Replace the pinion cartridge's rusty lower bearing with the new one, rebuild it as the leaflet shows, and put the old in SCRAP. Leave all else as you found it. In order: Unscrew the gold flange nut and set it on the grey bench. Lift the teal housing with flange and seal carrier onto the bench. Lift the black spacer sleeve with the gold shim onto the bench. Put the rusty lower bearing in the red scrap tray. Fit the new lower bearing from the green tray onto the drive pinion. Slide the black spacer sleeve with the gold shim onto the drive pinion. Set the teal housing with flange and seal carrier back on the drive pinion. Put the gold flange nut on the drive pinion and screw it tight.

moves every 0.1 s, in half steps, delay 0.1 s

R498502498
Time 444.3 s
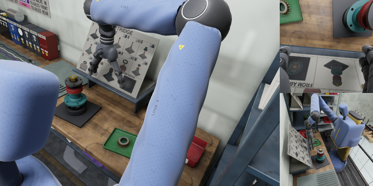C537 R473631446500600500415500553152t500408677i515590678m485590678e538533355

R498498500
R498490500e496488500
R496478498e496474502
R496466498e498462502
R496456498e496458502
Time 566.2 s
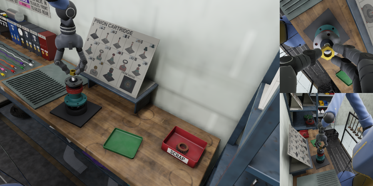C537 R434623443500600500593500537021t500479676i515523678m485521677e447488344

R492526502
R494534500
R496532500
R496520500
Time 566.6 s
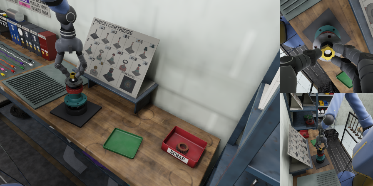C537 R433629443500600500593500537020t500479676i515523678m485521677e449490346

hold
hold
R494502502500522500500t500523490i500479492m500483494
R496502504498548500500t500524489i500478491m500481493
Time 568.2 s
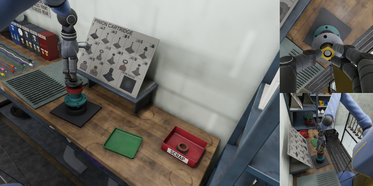C537 R434630445500600500492500400020t500479676i515522677m485520677e463506346

R496504500500596500500e518524495
R496504498500596500500
R494504498498596500500
R494504498498596500500e516522497
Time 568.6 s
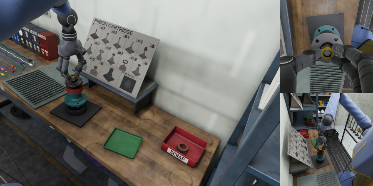C537 R434630444500600501436501423020t500479676i515522677m485520677e466510345

R494504500498596500500
R494504498500596500500e516522497
R494504498500596500500
R494504498498596500500e514522497
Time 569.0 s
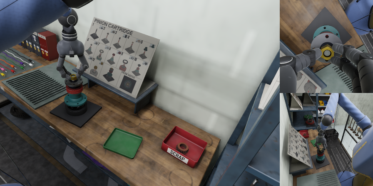C537 R434630444500600501402500482020t500478676i515522677m485520677e469514345

R492504498498594500500
R492504498498594500500e512520497
R492504498500594500500e514520497
R492504498500592500500e502500498
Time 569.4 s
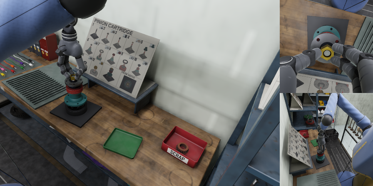C537 R434630444500600500417500556020t500478676i515521677m485519677e472520345

R492504500498592500500e490480496
R492504500498592500500e494490498
R492504500500592500500e508512496
R492504500500594502500e514522495
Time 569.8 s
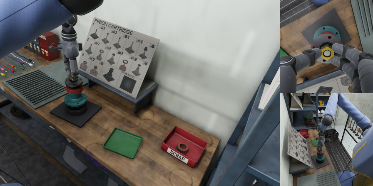C537 R434630443501600500462500592020t500478676i515521677m485519677e471517345

R490504500500594502500e508514498
R490504500498592500500e492486498
R490504502498582500500e490482498
R492504502500566500500t500523490i500482493m500485494e500498498
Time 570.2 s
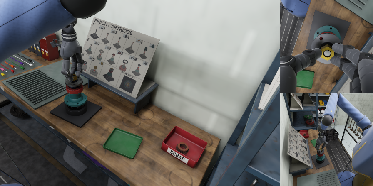C537 R434630443500600500527500596020t500479676i515521677m485520677e471518345

R492504500500542500500t500511497i500492498m500493498e506506496
Rt500499500i500501500m500500501
R494504502500484502500t500498500i500501500m500501500
R494504502500458502500t500497500i500502500m500502500
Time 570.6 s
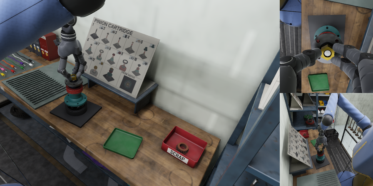C537 R434630443500600500550500587023t500477676i515524677m485521678e471518345

R494504500500434500500t500497500i500503500m500503500
R496504500500416500500t500493500i500507500m500507500e488480497
R498502500500406500500i500505500m500507500
R498500502500404500500m500506500e484476497
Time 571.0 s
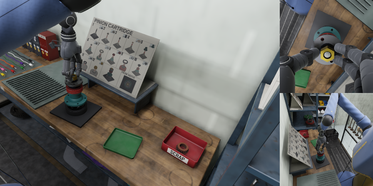C537 R433631443500600500502500600034t500471676i515528677m485527678e470516345

R500502502500406500500m500502500
R500500502500406500500e486476497
R500500502500406500500
R498502502500406500500e486476497
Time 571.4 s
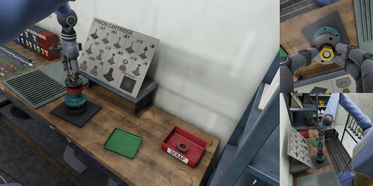C537 R434630443500600500437500578039t500469676i515530677m485531678e467511345

R498502502500406500500
R498500502500406500500e482474497
R498500504502406500500
R498500504502406500500e482476499
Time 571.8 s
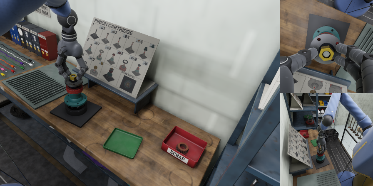C537 R434631444500600500402500520039t500469676i515530677m485531678e463507345

R498502502500406500500
R496502502500406500500e480474501
R496502502500406500500
R496500504500406500500e478474501
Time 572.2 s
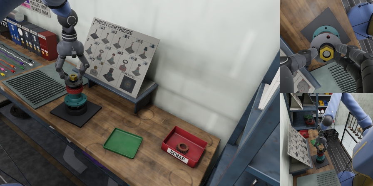C537 R434631444500600500412500453039t500469676i515530677m485531678e460502346

R496500502500406500500
R496500502502406500500e478476499
R496500502502404500500
R496500502500406500500
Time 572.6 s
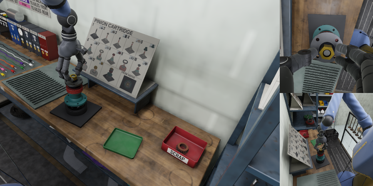C537 R434631444500600500462500408039t500469676i515530677m485531678e455497347

R494500502500406500500e476476503
R496502502500406500500
R496502500500406500500e474474501
R496502500500406500500
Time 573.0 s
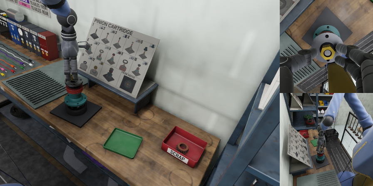C537 R433631444500600500529500404039t500469676i515530677m485531678e450492348

R496500500500406500500e474474501
R496500500500406502500
R496502500500406502500e472476501
R496502500502406500500
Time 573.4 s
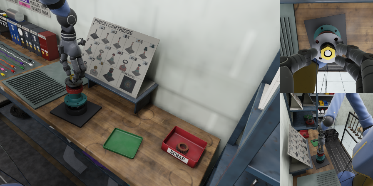C537 R433631444500600500584500445039t500469676i515530677m485531678e444487349

R496500500502416500500
R496500500500432500500t500501500m500499500
R498502500500456500500t500510500i500491500m500490500
R498502500500480500500t500512500i500489500m500488500
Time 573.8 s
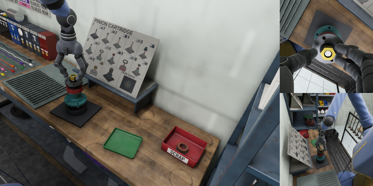C537 R433631444500600500600500501035t500471676i515528678m485528678e439483351

Rt500506500i500489500m500489500
Rt500499500i500500501m500501500
Rt500508497i500496498m500496498
Rt500519492i500489495m500488495
Rt500528487i500481492m500480492
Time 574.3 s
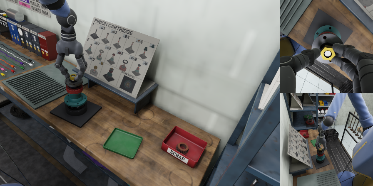C537 R433631444500600500600500503023t500476677i515522678m485522678e439483350

hold
R498500502500506500500i500481493m500481493
R498500502500528500500e504500498
R498500502500552500500t500525489
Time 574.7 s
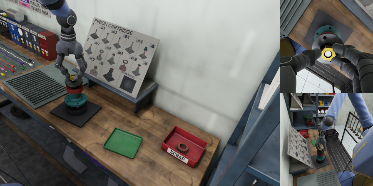C537 R433631444500600500600500499021t500478676i515522677m485521677e439483350

R498500502500574500500
R498500502500586500500
R498500502498594500500e524520493
R498500502498594500500
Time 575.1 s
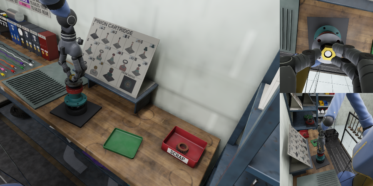C537 R433631444500600500585500447021t500478676i515522677m485521677e443486349

R498500502500594500500
R498500500500594498500e526522491
R498500500498594500500
R496500500498594500500e522520495
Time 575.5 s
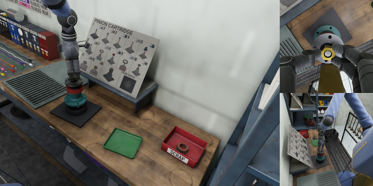C537 R434631445500600500531500405021t500478676i515521677m485521677e449491348

R496500498500596500500
R496500498500594498500e522520493
R496500498498594500500
R494500498498594500500e520522497
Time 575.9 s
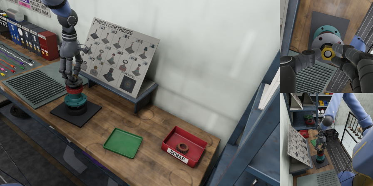C537 R434631445500600501464501407021t500478676i515521677m485520677e454496347

R494502498498594500500
R494502498498594500500e520522495
R494502498500594500500
R492502498500594500500e520522495
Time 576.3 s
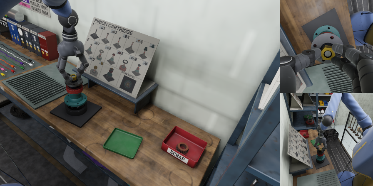C537 R435631444500600500413500451021t500478676i515521677m485520677e459501346

R492502498498594500500e518520497
R492502500498594500500e518522499
R492502500498594500500e518524497
R492502500500594500500e518524495
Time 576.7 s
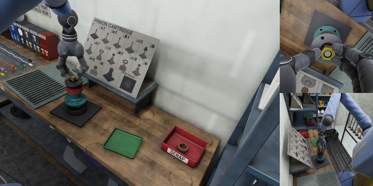C537 R435631444501600500402500518021t500477676i515521677m485520677e462505345

R490502500500594500500e518522495
R490502500500594502500e518522497
R490502502498592502500e518522497
R490502502498592500500e516524499
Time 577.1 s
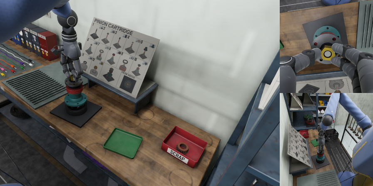C537 R434631443500600500436500577021t500477676i515521677m485520677e466510345

R490502502500594500500e514524499
R490502502500594500500e516522497
R490502502500592500500e514522499
R492502504500588500500e512520499
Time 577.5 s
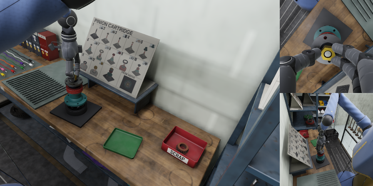C537 R434631443500600500498500600021t500477676i515521677m485520677e469515345

R492502504500576500500e510518500
R492502504500556500500t500518493i500488495m500489496e508514500
R494502504500528500500t500504499i500497499m500497499e504506500
R494502504500500502500t500499500i500501500m500501500
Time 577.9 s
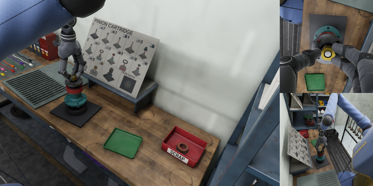C537 R434631443500600500546500589021t500477676i515521677m485521677e471518345

R494502502500470502500t500498500i500502500m500502500
R496502502500446500500t500497500i500503500m500503500
R496502502500424500500t500495500i500505500m500505500e488480499
R498502502500410500500t500494500i500506500m500507500
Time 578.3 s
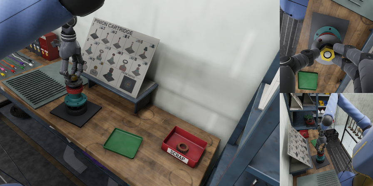C537 R433631443500600500514500599030t500473676i515525678m485525678e470517345

R498500502500404500500m500506500
R500502500500404500500m500503500e486478495
R500502502500404500500
R498500502502404500500e484474497
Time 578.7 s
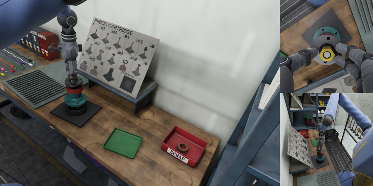C537 R434631443500600500454500589039t500469676i515530678m485531678e468513345

R498500502500404500500
R498500502500404500500e484476499
R498502504500404500500
R498500504502404500500e482476497
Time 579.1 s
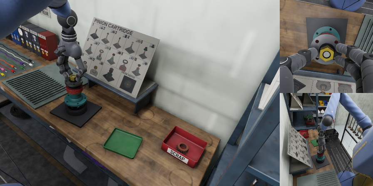C537 R434631444500600500408500538039t500469676i515530678m485531678e465508346

R498500502502406500500
R498500502500406500500e480474499
R496502504500404500500
R496502504500404500500e480474501
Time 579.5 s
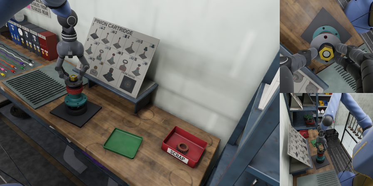C537 R434631444500600500405500470039t500469676i515530678m485531678e461504346

R496500502500404500500
R496500502500404500500e478474501
R496502502500406500500
R496500502502406500500e478476501
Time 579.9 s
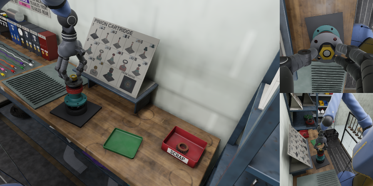C537 R434631444500600500454500411039t500469676i515530678m485531678e455497347

R496500502502404500500
R496500502500404500500e476476501
R496502500500406500500
R494500502500404500500e474474501
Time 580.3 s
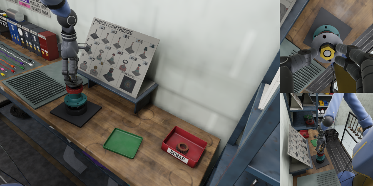C537 R434631444500600500514500401039t500469676i515530678m485531678e452494348

R496500500500404500500
R496502500500406500500e472474503
R496502500500404502500
R496500498500404500500
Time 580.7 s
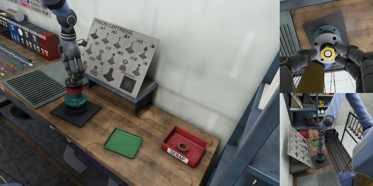C537 R433631444500600500574500433039t500469676i515530678m485531678e446488349

R496500500502404500500e472476503
R496502500500404500500
R496500500500406500500
R498500500500410500500e472480503
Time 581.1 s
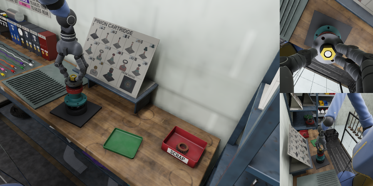C537 R433631444500600500600500497039t500469676i515530678m485531678e440483351

R498500498500422500500
R498502500500444500500t500505500i500495500m500495500
R498502500500470500500t500512500i500489500m500489500
R498502502500488500500i500489500m500489500
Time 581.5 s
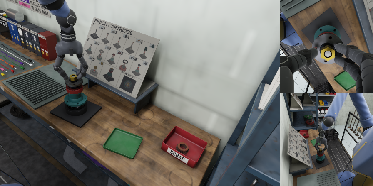C537 R433631444500600500589500545034t500471676i515528678m485528678e435480352

Rt500503499i500498499m500498499
Rt500509496i500494497m500493497
Rt500519491i500487494m500485494
Rt500523489i500483493m500481493
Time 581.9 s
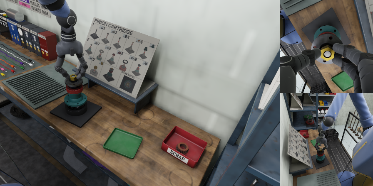C537 R433631444500600500588500547023t500478676i515523677m485524677e435480352

R496500502500508500500t500521490i500484494
R498498502500528500500t500523490i500483495m500479493e506502494
R498498502500552500500
R496500502500574500500m500480493
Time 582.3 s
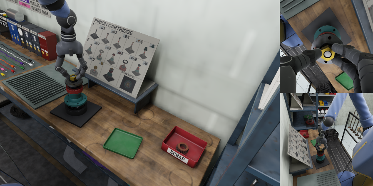C537 R433631444500600500594500535020t500479675i515521677m485523677e435480352

R496500502500590500500e530518489
R496500502500596500500
R496500502500596500500
R496500502500596500500e528522489
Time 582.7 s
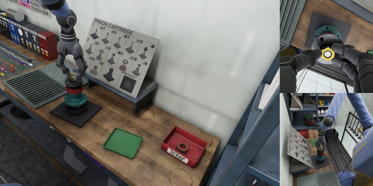C537 R433631444500600500596500471020t500479675i515521677m485523677e441484350

R496500500498596500500
R496500500498596500500
R496500500500596500500e528522491
R496500500500596500500
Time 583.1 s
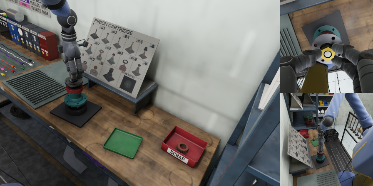C537 R434631445500600500547500412020t500479675i515521677m485523677e448490349

R496502500500596500500e526522491
R496502500500596500500
R494502500500596500500
R494502500498596500500e524524493
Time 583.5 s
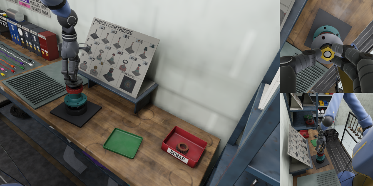C537 R434631444500600500488500401020t500479675i515520677m485522677e452494347

R494502500498594500500
R494502500500594500500e522522493
R494502500500596500500
R494502500500596500500e522524493
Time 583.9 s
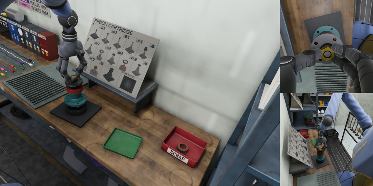C537 R434631444500600500427500432020t500479675i515520677m485522677e457499346

R494502500500596500500
R492502500498596500500e520522495
R494502500498596500500e518522497
R494502500500596500500
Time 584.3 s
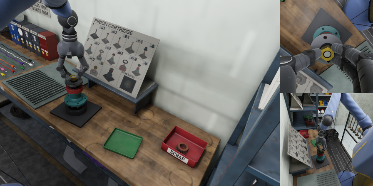C537 R434631444500600500400500504020t500479676i515520677m485522677e462505346

R492502500500596500500e520524493
R494502500500596500500e516520497
R492502502498596500500
R492502502498596500500e518524497
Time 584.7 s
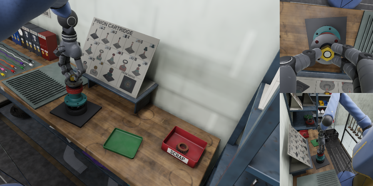C537 R434631443500600500421500561020t500479676i515520677m485522677e465509345

R492502500500596500500e514520497
R492502502500596500500e514520497
R492502502498596500500e514522499
R492502502498596500500e514522499
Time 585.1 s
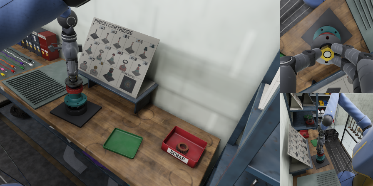C537 R434631443500600500479500598020t500479676i515520677m485522677e469514345

R492502502500590500500e512520499
R494504502500576500500e510516498
R494502502500556500500t500516494i500490497m500487496e498496498
R494502500498528500500t500504499i500497499m500497499
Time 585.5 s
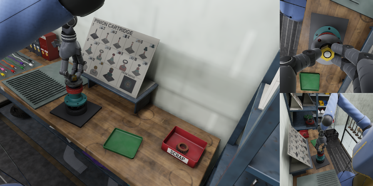C537 R434631443500600501542500591020t500479676i515520677m485522677e471517345

R494502500498500500500t500499500i500501500m500501500
R496504500500472500500t500497500i500502500m500502500
R496504500500448500500t500496500i500503500m500502500e492486496
R498502500500424500500t500494500i500505500m500504500
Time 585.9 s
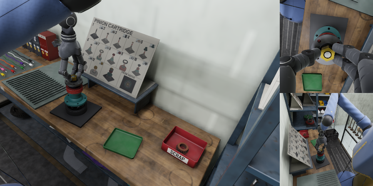C537 R433631443500600500533500594025t500476676i515522677m485526678e470516345

R498500502500412500500t500494500i500506500m500505499e486476497
R498502504500406500500m500503500
R500502502500406500500t500497500i500503500e484476497
R500502502500406500500i500502501
